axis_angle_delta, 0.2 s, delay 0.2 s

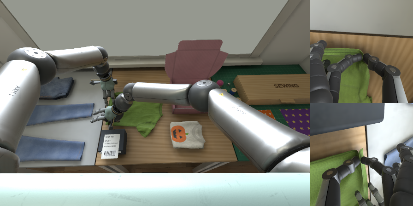R 465 263 33, 0 54 -84, 1 84 54, 0, tips 0 -12 143, 23 78 145, 0 5 142, -23 78 145. L 651 267 33, 0 0 -100, 100 1 0, 0, tips 0 11 143, 23 -77 145, 0 -5 143, -23 -78 145. Base. Head 0 57. Camera 126 2 749, 54 0 -84, 0 -100 0

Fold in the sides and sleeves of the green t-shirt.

right position: 0.0 0.1 -0.4; thumb: 0.0 1.9 -0.9; middle: 0.0 -2.5 -1.5; ring: 0.0 0.0 0.0
left position: 0.3 0.0 -1.4; rotation: -0.02 1.00 0.01 3.1; thumb: 0.0 -1.9 -1.0; index: 0.0 -0.1 0.0; middle: 0.0 2.6 -1.6; ring: 0.0 0.0 0.0
base: 0.0 0.0 0.0
